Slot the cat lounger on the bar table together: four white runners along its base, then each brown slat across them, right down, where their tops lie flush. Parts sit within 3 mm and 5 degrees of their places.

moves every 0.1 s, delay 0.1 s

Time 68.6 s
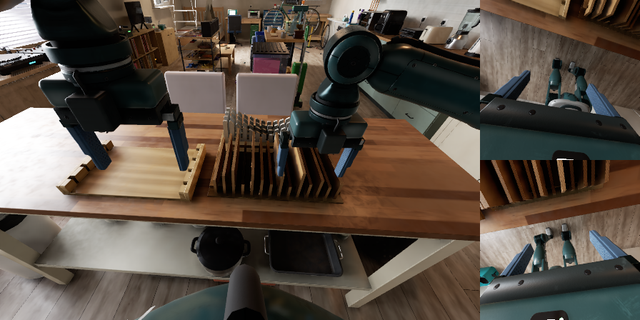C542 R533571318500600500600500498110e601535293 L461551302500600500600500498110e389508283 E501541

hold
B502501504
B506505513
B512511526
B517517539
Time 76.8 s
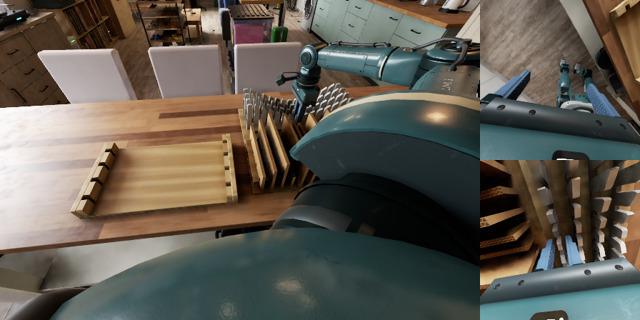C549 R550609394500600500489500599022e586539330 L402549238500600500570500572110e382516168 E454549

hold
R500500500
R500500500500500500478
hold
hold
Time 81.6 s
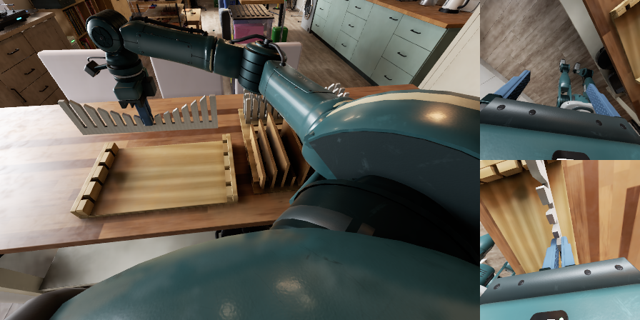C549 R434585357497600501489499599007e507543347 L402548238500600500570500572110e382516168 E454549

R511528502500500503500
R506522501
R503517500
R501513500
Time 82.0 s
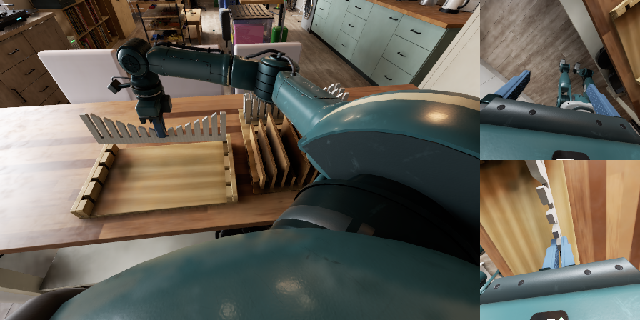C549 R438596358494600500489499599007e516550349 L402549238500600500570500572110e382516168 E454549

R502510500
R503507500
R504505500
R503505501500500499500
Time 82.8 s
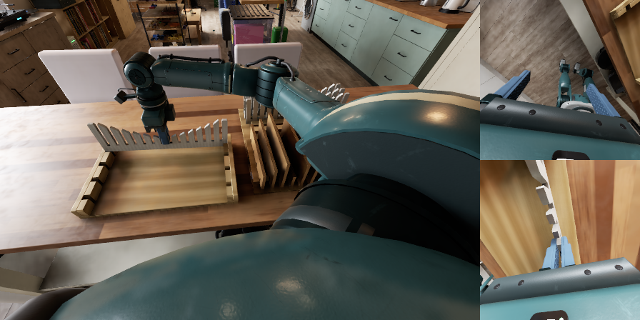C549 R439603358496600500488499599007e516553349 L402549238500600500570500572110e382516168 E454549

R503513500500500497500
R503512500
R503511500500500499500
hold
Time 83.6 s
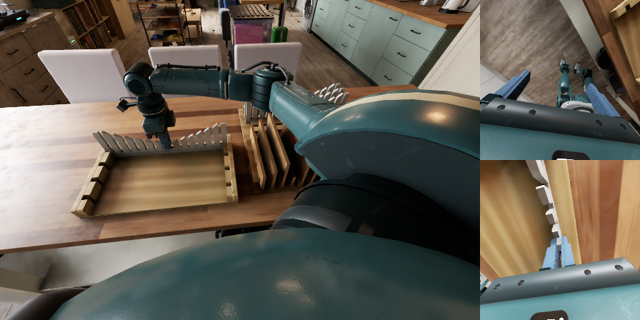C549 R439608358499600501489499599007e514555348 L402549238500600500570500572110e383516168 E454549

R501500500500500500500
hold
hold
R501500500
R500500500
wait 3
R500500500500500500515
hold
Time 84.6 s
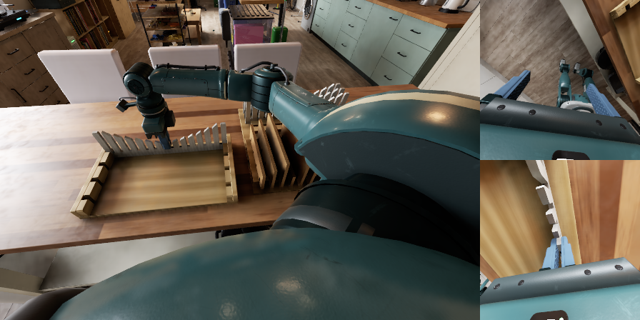C549 R439608358499600501489499599007e514555348 L402549238500600500570500572110e382516168 E454549

hold
hold
hold
R501497500
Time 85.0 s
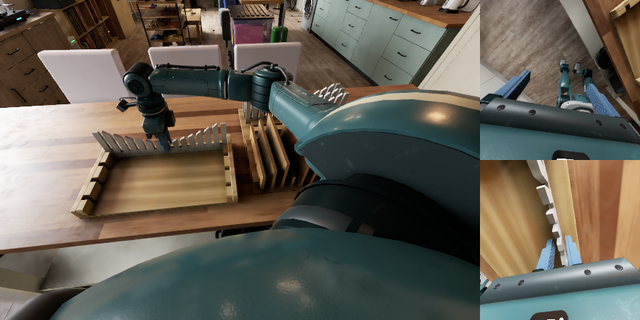C549 R439608358499600501489499599022e514555348 L402549238500600500570500572110e382516168 E454549

R503492500
R503480501
R503468501
R512465505
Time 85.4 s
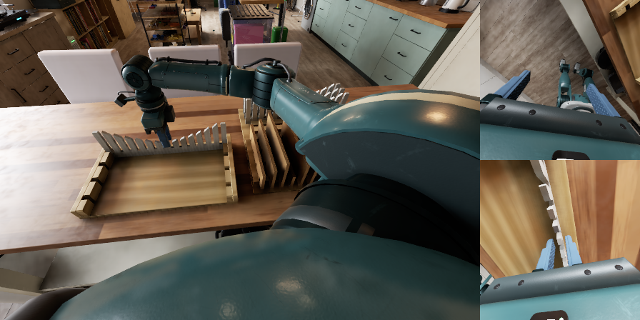C549 R440602358499600501489499599022e515553348 L402549238500600500570500572110e382516168 E454549

R526473511
R538482516
R546489519
R549493521
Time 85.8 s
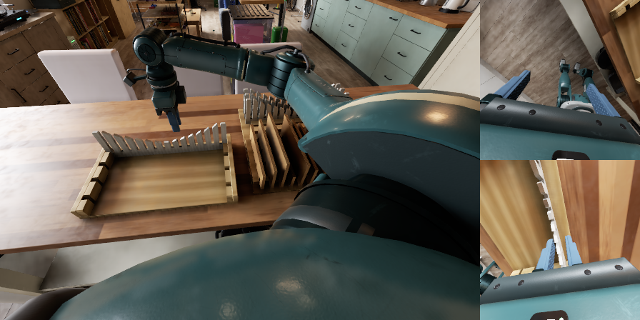C549 R452591363499600501489499599022e523549350 L402549238500600500570500572110e382516168 E454549

R550495521499500499500e545493500
R550496521
R549497521
R550500521
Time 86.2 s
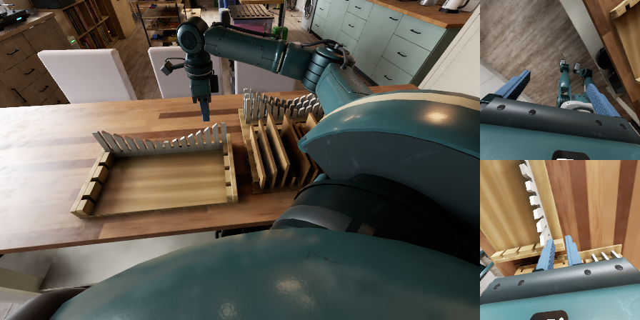C549 R473589372499600500489499599022e543546351 L402549238500600500570500572110e382516168 E454549

R550500521
R550500520
R550501521
R550501521500500499500
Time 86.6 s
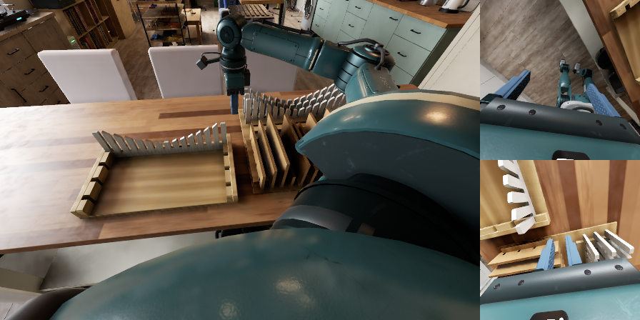C549 R495589381499600500488500599022e559545347 L402549238500600500570500572110e382516168 E454549

R550501521
R550501521
R550502521
R549504520
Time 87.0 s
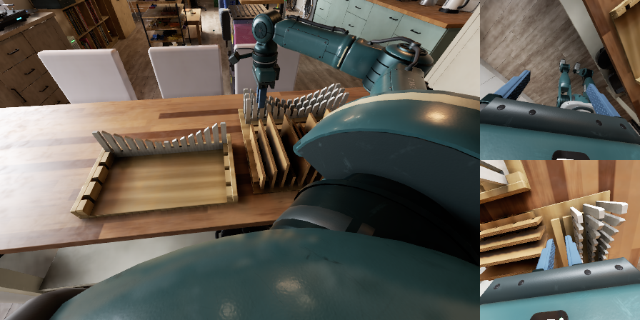C549 R516590390500600500488500599022e572543341 L402549238500600500570500572110e382516168 E454549

R550505521
R548505520
R545506519
R539506516
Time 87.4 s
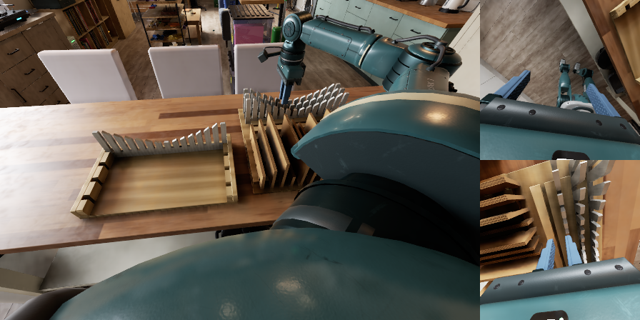C549 R537592398499600500488500599022e579541336 L402548238500600500570500572110e382516168 E454549

R531506513
R521506509
R511507505
R504506502
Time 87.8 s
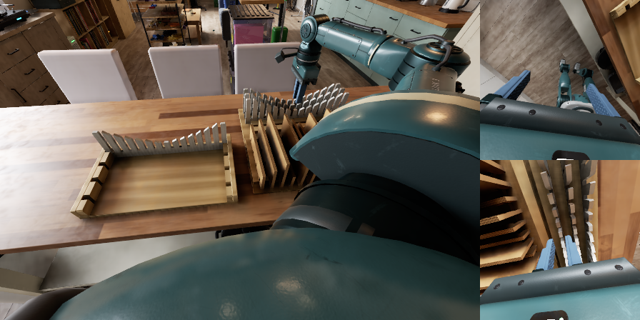C549 R549595403499600500488500599022e581540335 L402548238500600500570500572110e382516168 E454549

hold
hold
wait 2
R500505499
R500511499
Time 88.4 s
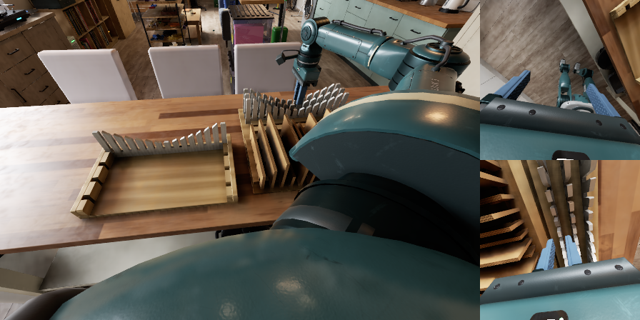C549 R549596403500600500489500599022e581541335 L402549238500600500570500572110e382516168 E454549

R500517499
R500521499
R499522500
R500520500
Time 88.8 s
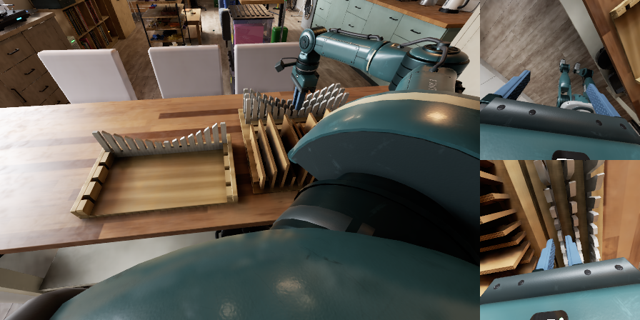C549 R549602403500600500489500599022e581541335 L402549238500600500570500572110e382516168 E454549

R500515500
R500510500
hold
hold
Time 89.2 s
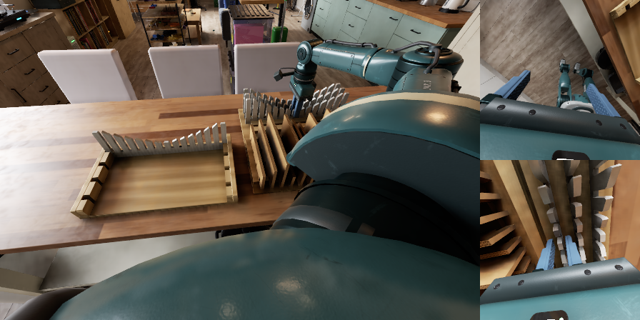C549 R549609403500600500489500599022e580542335 L402548238500600500570500572110e382516168 E454549

R500500500500500500478
hold
hold
hold
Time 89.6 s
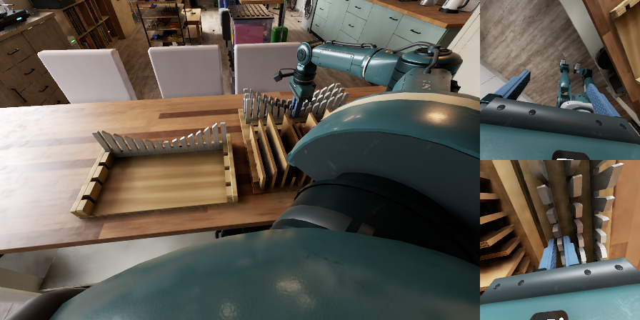C549 R549609403500600500489500599011e580542335 L402549238500600500570500572110e382516168 E454549

hold
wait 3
R500494500
R499486499
R498473499
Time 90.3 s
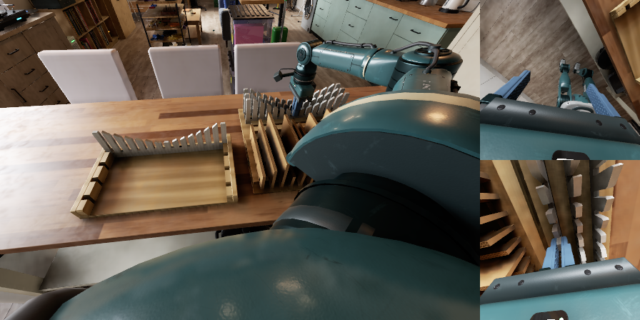C549 R549609403500600500489500599007e580542335 L402549238500600500570500572110e382516168 E454549

R494464497
R482465491
R467472483
R457480479
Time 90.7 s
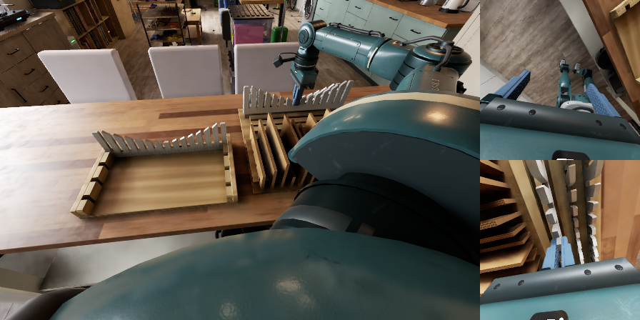C549 R546596401499600500489500599007e581541335 L402548238500600500570500572110e382516168 E454549

R454484477
R454485476
R453485476e487499509 Le500500501
R453485476
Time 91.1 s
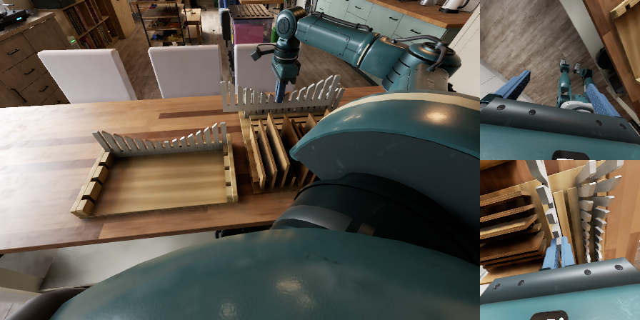C549 R527588391500600500489500599007e578541337 L402549238500600500570500572110e382516168 E454549

R453485476
R453488475
R452488475
R452491475
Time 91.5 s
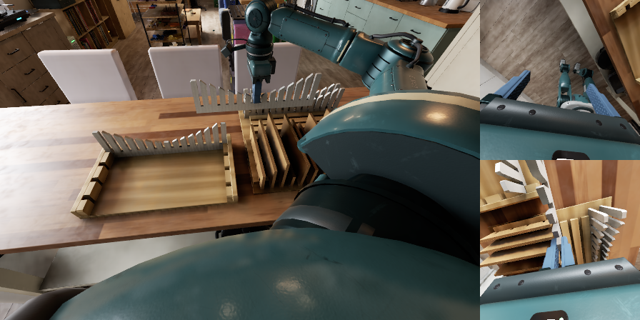C549 R504581380500600500489500599007e566542344 L402549238500600500570500572110e382516168 E454549

R452493475
R452495475
R451496475
R451497475e460500509
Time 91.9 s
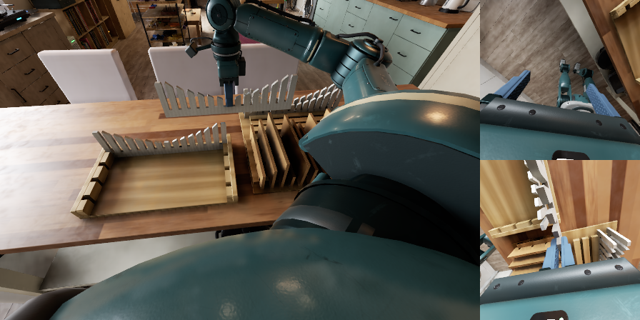C549 R484578369500600500489500599007e551544349 L402549238500600500570500572110e382516168 E454549

R451497475e458499507
R452498475e456498505
R452499475e457496502
R452498475e457490499 Le500498499
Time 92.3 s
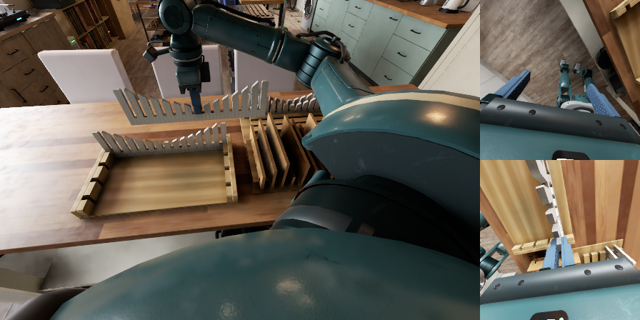C549 R465577360501600500488500599007e537542351 L402548238500600500570500572110e382516168 E454549

R452498475e457490497
R455499476
R457498478
R465499482
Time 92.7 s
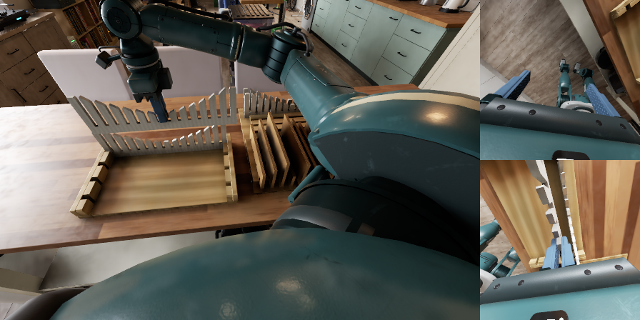C549 R445576349501600500489500599007e518539350 L402548238500600500570500572110e382516168 E454549

R473500486
R484503492
R493506497
R498505499
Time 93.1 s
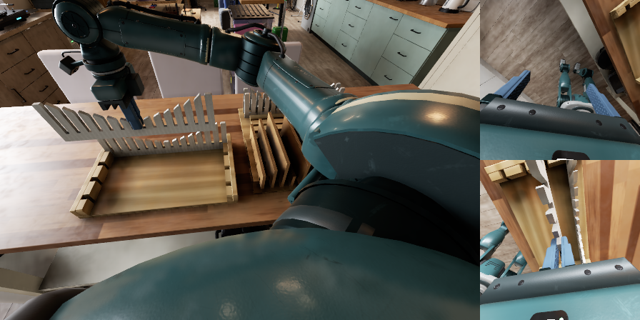C549 R433576343501600500488500599007e506539347 L402548238500600500570500572110e382516168 E454549

hold
hold
hold
hold
R503506500500500501500
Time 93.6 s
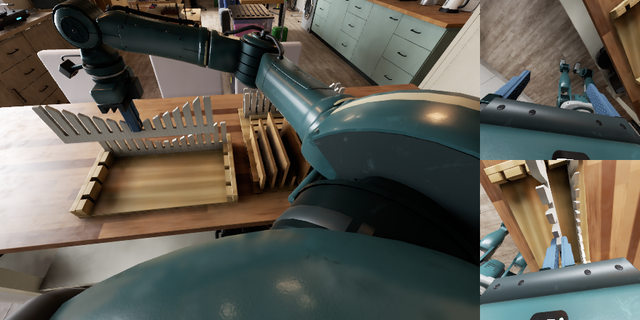C549 R433577343500600500488500599007e505540347 L402548238500600500570500572110e382516168 E454549

R507513501
R512523501500500502500
R515530502499500504500
R514533501
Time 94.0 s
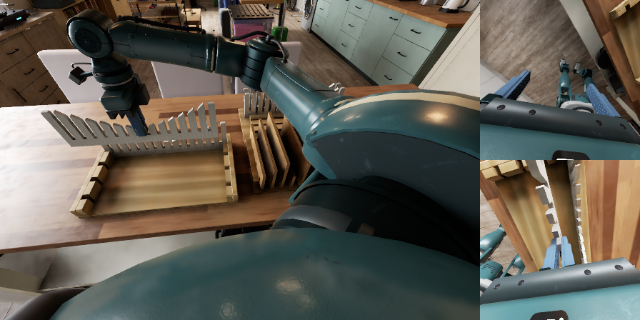C549 R435583343499600500488499599007e509543348 L402548238500600500570500572110e382516168 E454549

R511529501500500502500
R506523501500500501500e510508501
R502517500e505505500
R501513500e503503500
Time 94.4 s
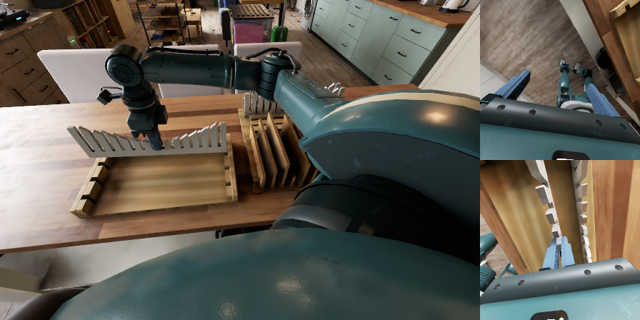C549 R440596344495600500488500599007e517550349 L402548238500600500570500572110e382516168 E454549

R502511500
R503507500
R504504500
R503504500
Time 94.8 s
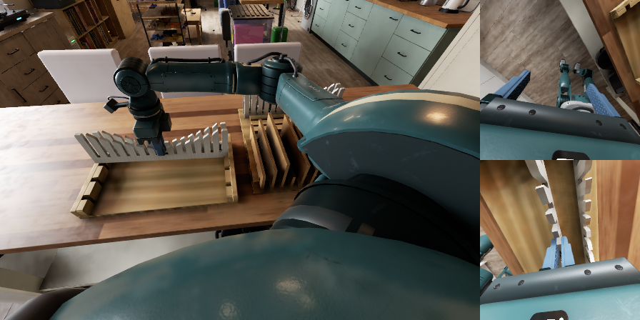C549 R441600344495600500488500599007e518551349 L402549238500600500570500572110e382516168 E454549

R503507500500500499500
R503510501500500498500
R502510501500501497500
R502512501
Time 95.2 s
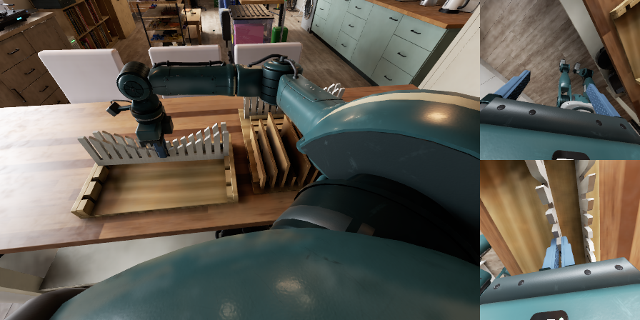C549 R441602344496600500488500599007e518552349 L402549238500600500570500572110e383516168 E454549

R502515500501501496500
R502515499500500497500
R502511499499500499500
hold
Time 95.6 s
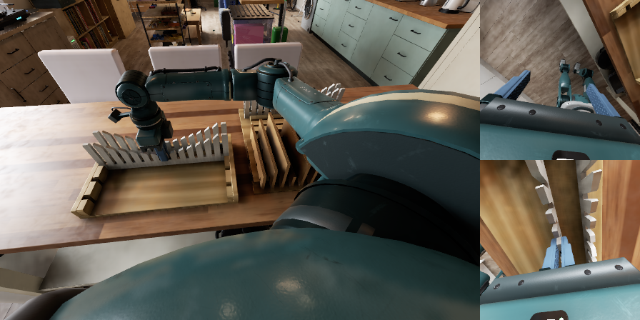C549 R441607344499600501489499599007e516553348 L402549238500600500570500572110e383516168 E454549

hold
hold
hold
R500500500500500500500
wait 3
R501500500500500500515
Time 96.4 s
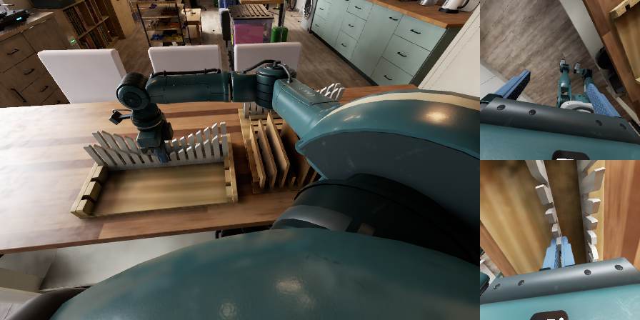C549 R440608344499600500489500599007e516554348 L402549238500600500570500572110e382516168 E454549

hold
R500500500
hold
R500498500
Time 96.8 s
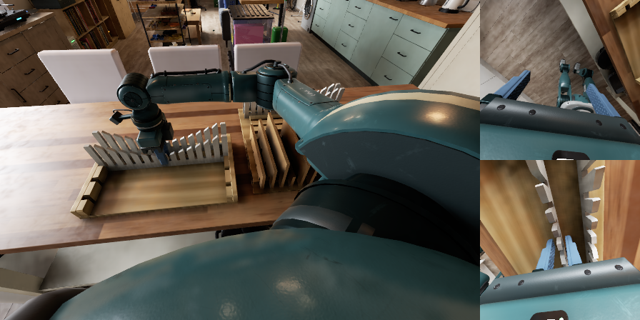C549 R441608344499600500489500599022e516554348 L402548238500600500570500572110e382516168 E454549

R501494500
R502485500
R501472500
R505464503
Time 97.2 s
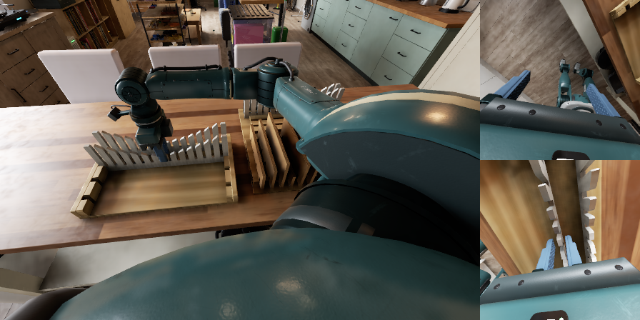C549 R441601344499600500489500599022e516551349 L402549238500600500570500572110e382516168 E454549

R517467511
R529475519
R538483524
R542488527
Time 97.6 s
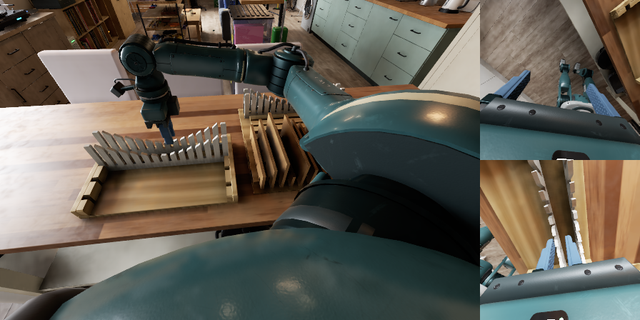C549 R450590350499600500489499599022e523547351 L402549238500600500570500572110e382516168 E454549

R544490528500500499500e541493501
R545491529e540490499
R545492529
R545493529
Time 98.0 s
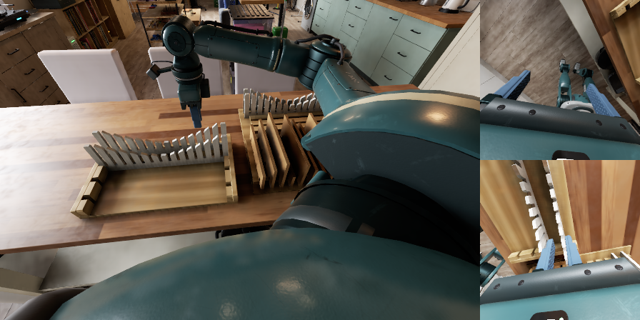C549 R469586362499600500489499599022e540544351 L402548238500600500570500572110e382516168 E454549

R545496528
R545500529
R545503529
R544505529
